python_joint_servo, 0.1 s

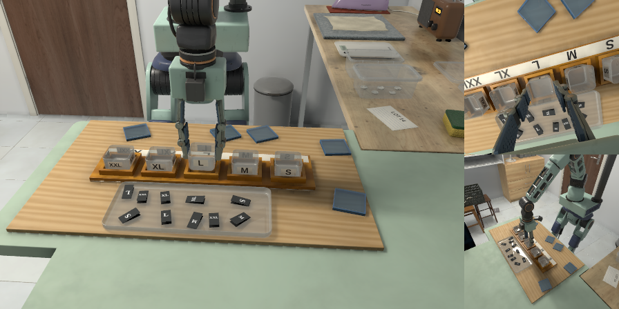R joints -24 42 -24 101 23 42 -7, 533 59 74, 0 0 -100, 7 100 0, 52. Torso joints 394. Base. Camera 1174 122 492, -83 0 -56, 0 100 0
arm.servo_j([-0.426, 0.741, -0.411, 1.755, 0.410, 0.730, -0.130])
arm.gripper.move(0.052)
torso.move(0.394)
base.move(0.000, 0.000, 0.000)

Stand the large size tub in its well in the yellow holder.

arm.servo_j([-0.412, 0.754, -0.395, 1.763, 0.424, 0.702, -0.145])
arm.gripper.move(0.047)
